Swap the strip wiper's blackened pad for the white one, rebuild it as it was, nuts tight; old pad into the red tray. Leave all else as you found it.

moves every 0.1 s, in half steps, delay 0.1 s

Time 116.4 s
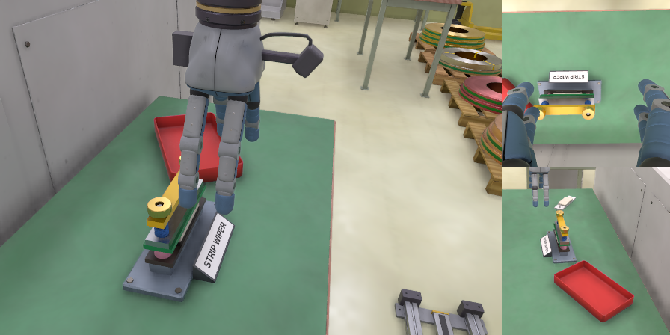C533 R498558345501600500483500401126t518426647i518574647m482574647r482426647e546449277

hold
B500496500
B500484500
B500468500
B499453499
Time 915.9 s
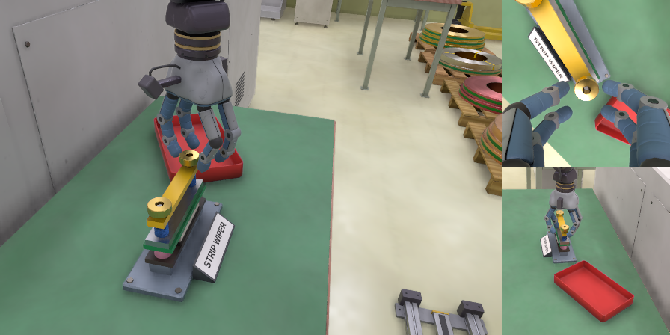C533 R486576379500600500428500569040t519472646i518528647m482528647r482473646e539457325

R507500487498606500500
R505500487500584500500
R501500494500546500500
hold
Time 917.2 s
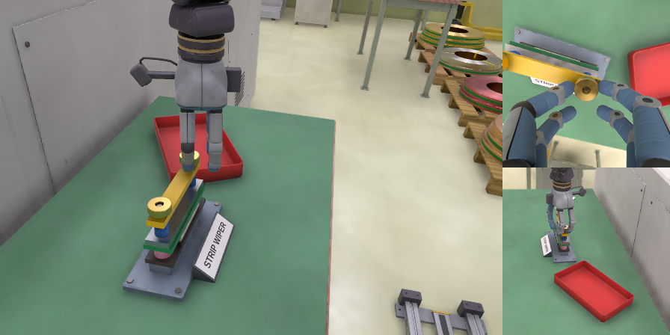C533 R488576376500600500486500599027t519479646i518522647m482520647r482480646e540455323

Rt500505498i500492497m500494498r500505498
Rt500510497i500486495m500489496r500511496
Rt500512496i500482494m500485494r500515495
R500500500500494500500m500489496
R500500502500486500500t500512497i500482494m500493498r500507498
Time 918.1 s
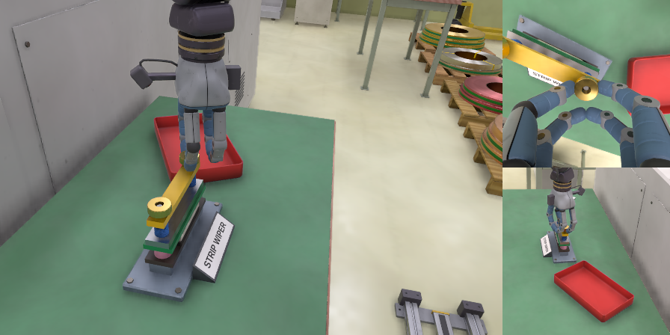C533 R487576377500600500461500592024t519481646i518521647m482506642r482493642e540456324

R491500513502394500500t499507498i500487496m500503501r500498501
R489500511502390500500t499507498i500489497m500504502r500496502
R485500508500390500500t499507498i500490497
R485500508502388500500
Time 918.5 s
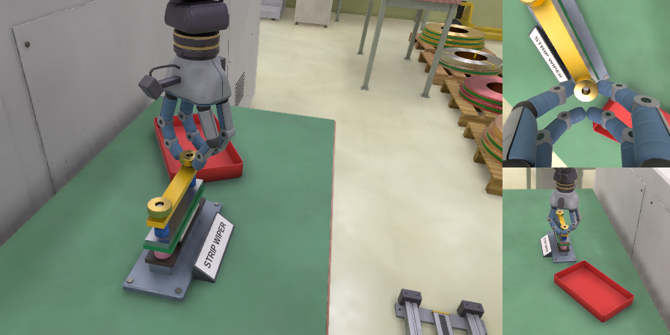C533 R485576379500600500410500543024t519480647i518520647m482509643r482490643e538457325

R482500502502388500500i501490497m500502500r500498500
R484498498502388500500t499506498i501491497m500502500r500498500
R484500498500390500500i501492497
R485500492500390500500t500507498i501491497
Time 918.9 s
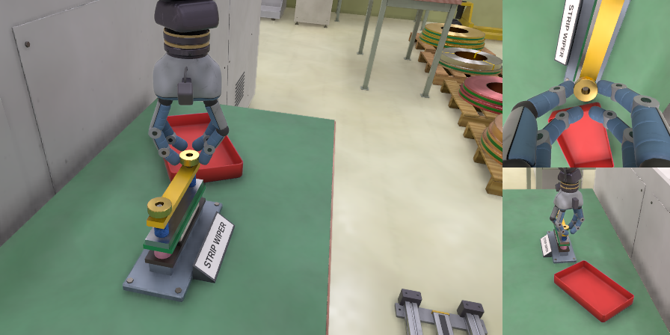C533 R482576380500600500405500467025t519480647i518521647m482511644r482488644e536458326

R485500492500390502500t500509497i501488496m500497499r500503499
R488500487500390502500t500511496i501485495m500494498r500506498
R490500485502390500500i501485495
R492498485502390502500i501486495
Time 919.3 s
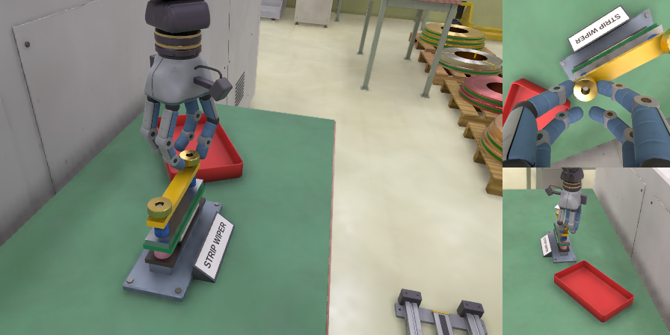C533 R480576378500600500454500411024t520480647i518520646m482508643r482490643e535458325

R496500482500388500500t499509497i501489497m500502501r500498501
R500500482500388500500i501489497
R498500484502400500500t499508497i501490497m500503501
R505498487500420500500i502491497r500498500
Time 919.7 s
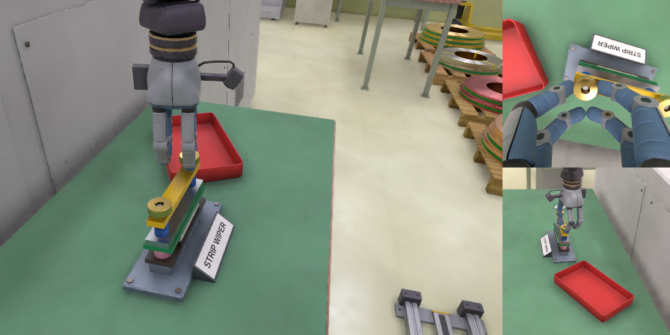C533 R479576375500600500529500404024t519479647i518520647m482508643r482490643e535457323

R503500492500446500500i502491497m500502500r500498500
R504500498500474500500t499509497i502489497m500500499r500500499
Rt499511497i502487496m500497499r500503499
Rt499513496i502484495m500494498r500506498
